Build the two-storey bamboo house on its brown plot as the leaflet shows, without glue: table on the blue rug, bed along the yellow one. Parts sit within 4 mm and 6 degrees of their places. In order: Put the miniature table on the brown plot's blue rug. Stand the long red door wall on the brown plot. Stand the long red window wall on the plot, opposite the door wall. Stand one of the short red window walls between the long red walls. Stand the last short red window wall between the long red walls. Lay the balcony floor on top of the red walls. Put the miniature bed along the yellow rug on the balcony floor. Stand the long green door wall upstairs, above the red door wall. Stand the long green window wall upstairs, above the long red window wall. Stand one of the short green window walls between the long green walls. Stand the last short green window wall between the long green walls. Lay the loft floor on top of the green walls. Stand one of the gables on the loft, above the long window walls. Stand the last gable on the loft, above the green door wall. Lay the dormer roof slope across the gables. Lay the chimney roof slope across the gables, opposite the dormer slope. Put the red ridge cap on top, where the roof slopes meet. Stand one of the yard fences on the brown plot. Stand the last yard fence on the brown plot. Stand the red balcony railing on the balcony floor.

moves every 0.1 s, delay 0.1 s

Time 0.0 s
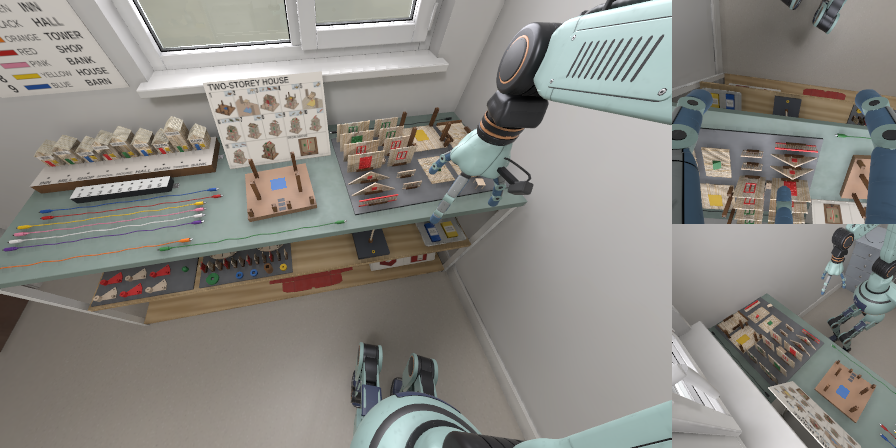C557 R565594329501600500402500521142t500418647i571541647m429541647e556509246

hold
R500497500
R500491500e500491499
R500483500e500483500
R500477501e500479499
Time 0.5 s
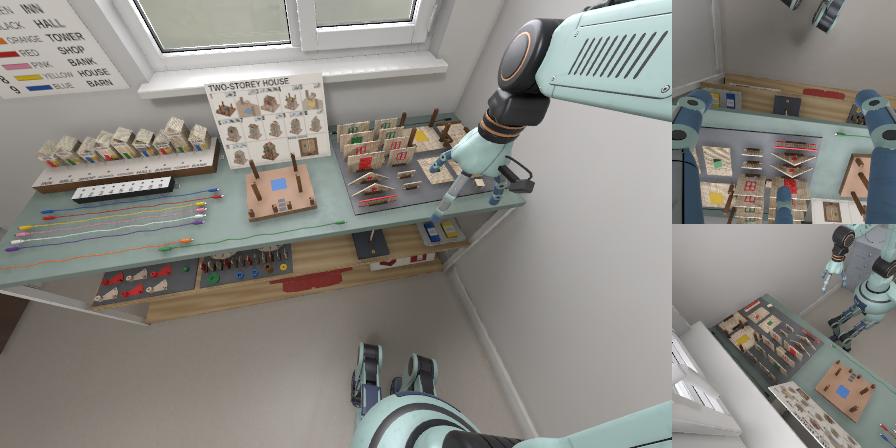C557 R566593330501600501402500521142t500418647i571541647m429541647e556509246

R500475501e500480499
R500476500e500480499
R500478500e500480499
R500481500e500480500
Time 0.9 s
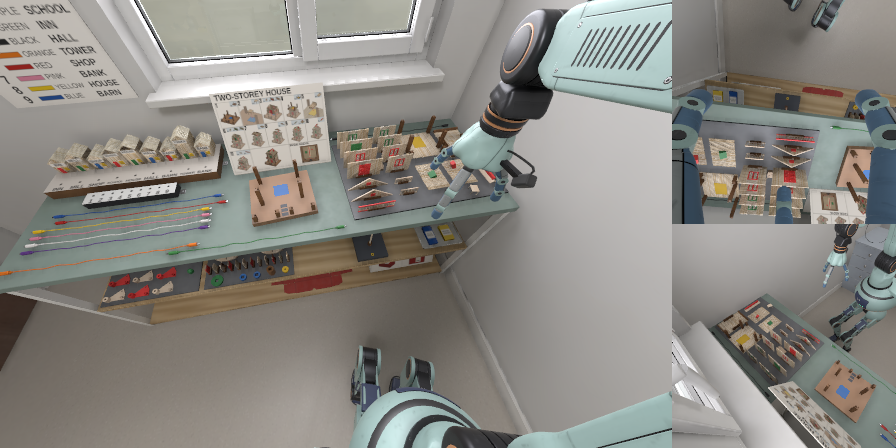C557 R566591331501600500402500521142t500418647i571541647m429541647e556509247

R500480500e500479500
R500482500e500479501
R500487500e500480502
hold
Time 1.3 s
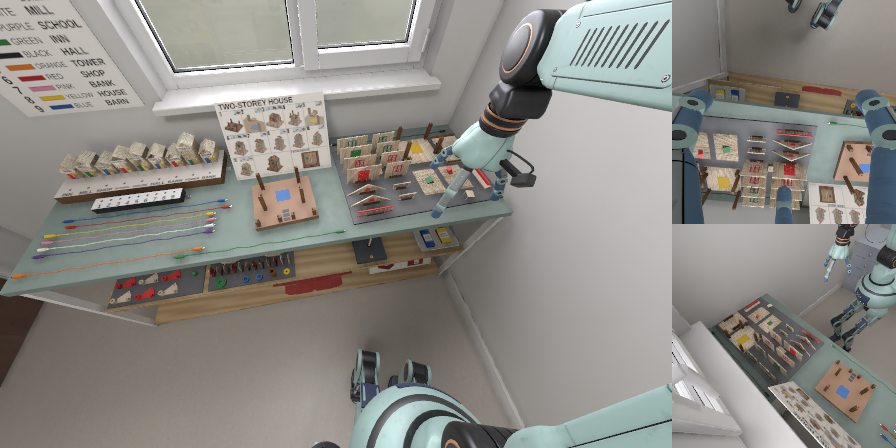C557 R566592331501600500402500521142t500418647i571541647m429541647e556509247

R500500500
hold
hold
hold
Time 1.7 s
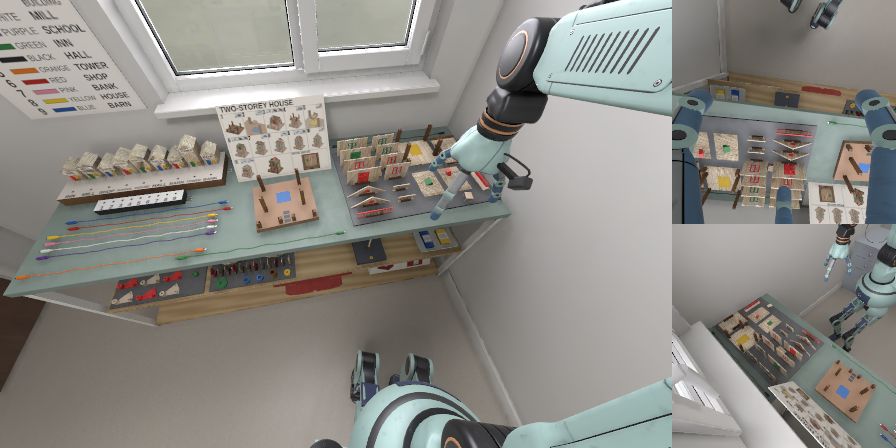C557 R566593331501600500402500521142t500418647i571541647m429541647e556509248

B501500501
B509499508
B523498519
B539497531
